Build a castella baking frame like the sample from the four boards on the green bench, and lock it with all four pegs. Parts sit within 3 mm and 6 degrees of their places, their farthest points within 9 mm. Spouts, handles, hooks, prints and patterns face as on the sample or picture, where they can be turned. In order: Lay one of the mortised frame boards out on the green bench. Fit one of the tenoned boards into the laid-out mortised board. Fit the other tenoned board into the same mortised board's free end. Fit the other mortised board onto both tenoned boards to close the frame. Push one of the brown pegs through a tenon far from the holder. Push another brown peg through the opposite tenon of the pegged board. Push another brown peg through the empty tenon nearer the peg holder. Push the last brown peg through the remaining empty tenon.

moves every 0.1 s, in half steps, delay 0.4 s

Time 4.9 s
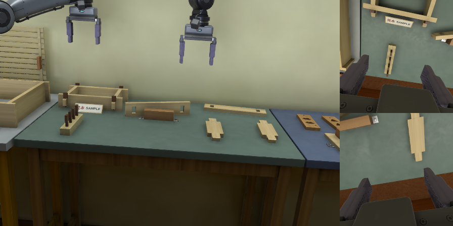C519 R525557559500600500600500497094e553459498 L418549588500600500600500497094e368523519

hold
B502500497
B506500488
B511501476
B516502465
B522502454
B526501445
B530501437
B533501431
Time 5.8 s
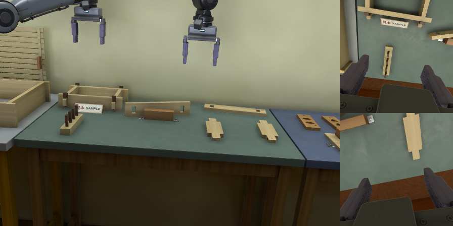C519 R529557556500600500600500492094e554459495 L424549591500600500600500492094e369523523

B535501427
B536501424
B536501423
B535501424
B534501427
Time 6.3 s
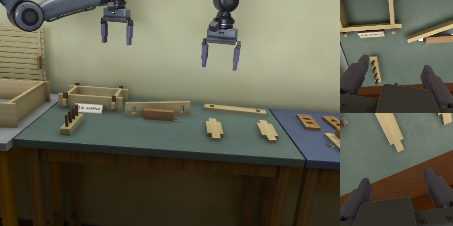C519 R545557542500600500595500469094e555459478 L451549600500600500595500469094e381523545

B532501432
B529501439
B525501447
B521501456
B516501466
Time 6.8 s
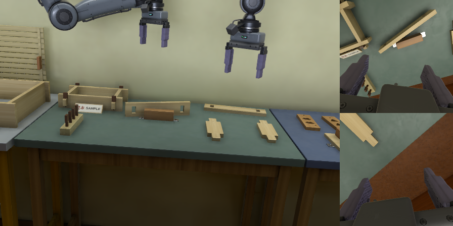C519 R561557520500600500582500443094e552459455 L487549602500600500582500443094e405523569

B510501477
B505501489
hold
hold
hold
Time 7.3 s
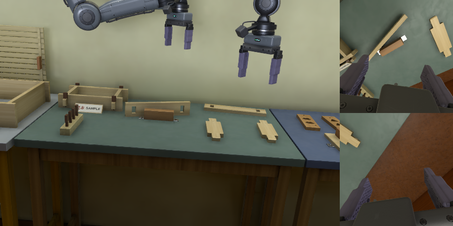C519 R567557505500600500571500430094e547459441 L509549598500600500571500430094e424523581

hold
hold
R499500501501500499500 L494506500501504499460
R499500501506500497500 L487514502501510496460
R496500502510500495500 L479528502504518493460
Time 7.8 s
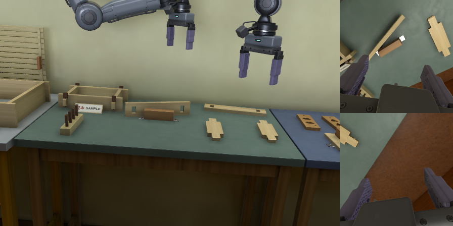C519 R567557503500600500571500429094e546459440 L510549598500600500571500429094e425523582

R493500502511500494500 L473542505507522490500
R492500503514500494500 L471564506507526490460
R493500505515500492500 L468580506507526490460
R492500503517500491500 L469594504505526488473
R490500505517500491500 L471602506505524488500
